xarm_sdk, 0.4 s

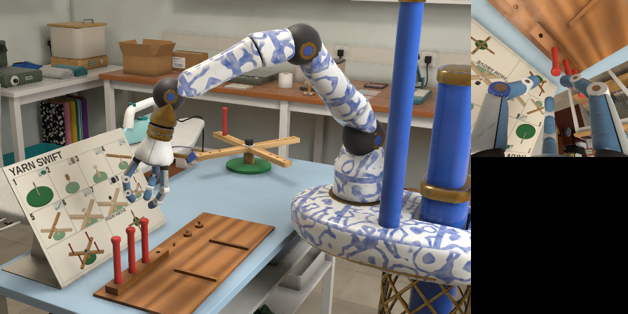R 448 449 964, 18 19 -97, -34 93 12, 38, tips 0 -27 146, 24 14 147, -23 13 146. Base. Camera -320 1474 1465, 44 -85 -30, -89 -46 2
arm.set_servo_cartesian([447.5, 449.3, 963.9, 173.1, 13.2, -161.9])
arm.set_gripper_position(227)
arm.move_thumb(0.0, -26.8, 146.5)
arm.move_index(23.6, 13.9, 146.5)
arm.move_middle(-23.0, 13.4, 146.5)
base.move(0.0, 0.0, 0.0)

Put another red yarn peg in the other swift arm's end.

arm.set_servo_cartesian([441.9, 460.1, 951.4, 172.8, 13.5, -160.4])
arm.set_gripper_position(226)
arm.move_thumb(0.0, -26.5, 146.6)
arm.move_index(23.9, 14.3, 147.2)
arm.move_middle(-23.1, 13.2, 147.0)
base.move(0.0, 0.1, 0.0)
